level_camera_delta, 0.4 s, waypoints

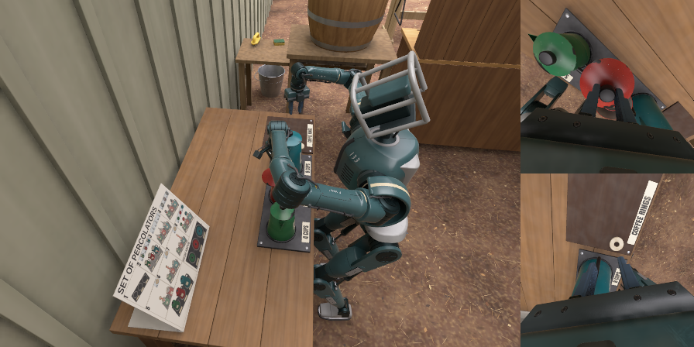R 173 880 1276, 0 100 0, 94 0 33, 38. L 60 878 858, 0 100 0, -37 0 93, 27. Base. Camera 1103, 0 72 69, 100 0 0

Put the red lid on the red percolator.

R500500500 L525496528500500500492 B500500500
